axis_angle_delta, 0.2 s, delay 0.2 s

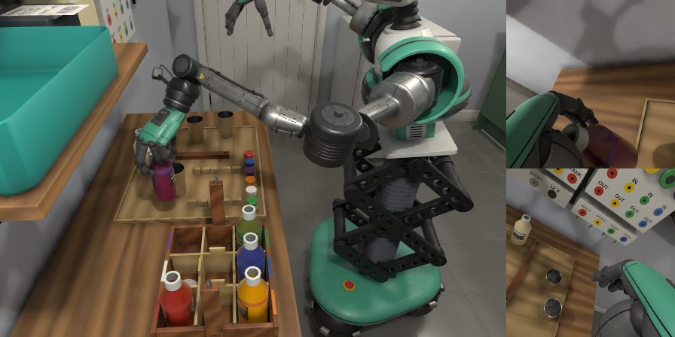R 484 -3 371, 0 0 -100, 100 0 0, 96, tips 15 -12 123, 21 106 124, 4 106 125, -13 107 122, -28 104 102. L 622 407 177, 0 0 -100, -54 -84 0, 46, tips 15 -16 124, 24 -77 126, 7 -77 125, -10 -42 56, -22 -41 51. Base. Camera 299 1026 641, 14 -80 -58, -99 -17 0

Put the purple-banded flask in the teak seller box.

right position: 0.0 0.0 0.0
left position: -6.5 7.0 2.0; rotation: -0.23 0.74 0.63 0.7; gripper: 3.1; thumb: 0.2 -2.6 -0.6; index: -0.2 1.4 -0.2; middle: 0.0 1.3 -0.3; ring: 0.0 0.0 0.0; little: 0.0 0.0 0.0
base: 0.0 0.0 0.0
